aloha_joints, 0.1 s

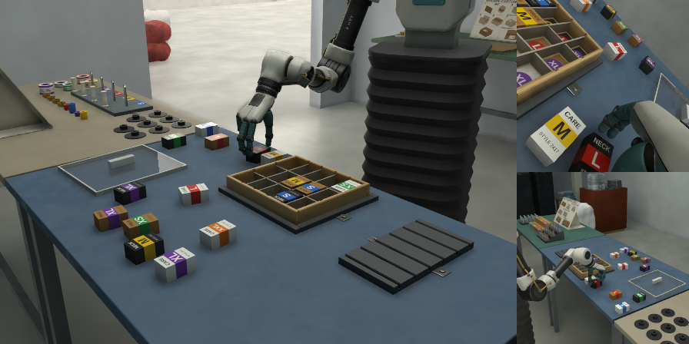R joints 3 17 106 8 -72 16, 459 -332 38, -1 0 -100, 98 -19 0, 71, tips 15 4 124, 24 89 125, 6 90 126, -10 40 66, -22 39 60. Torso joints 421. Base. Camera 1616 297 499, -81 -44 -38, -47 88 -2
[0.051, 0.297, 1.849, 0.134, -1.264, 0.274, 0.74, 0.015, 0.004, 0.124, 0.024, 0.089, 0.125, 0.006, 0.090, 0.126, -0.010, 0.040, 0.066, -0.022, 0.039, 0.060, 0.421, 0.000, 0.000, 0.000]

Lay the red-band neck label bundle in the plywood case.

[0.045, 0.293, 1.839, 0.129, -1.246, 0.274, 0.74, 0.015, 0.003, 0.124, 0.024, 0.089, 0.125, 0.006, 0.090, 0.125, -0.010, 0.040, 0.066, -0.022, 0.039, 0.060, 0.421, 0.000, 0.000, 0.000]
